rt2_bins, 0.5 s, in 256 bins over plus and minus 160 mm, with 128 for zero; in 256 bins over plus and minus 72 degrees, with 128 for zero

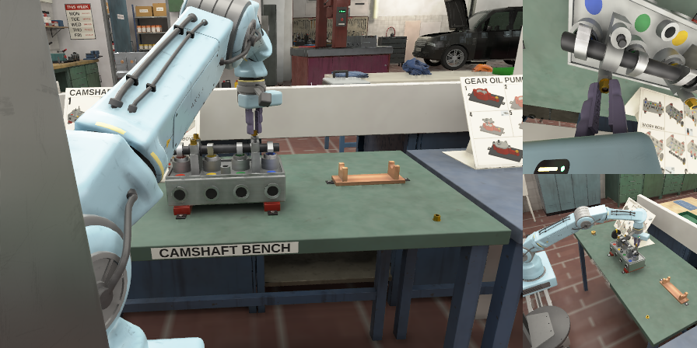R 714 -189 181, 0 1 -100, -50 87 1, 12. Base. Camera -208 -170 395, 94 -4 -34, -5 -100 -2

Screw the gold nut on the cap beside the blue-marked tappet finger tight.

0 133 128 128 127 129 28 231 128 128 128
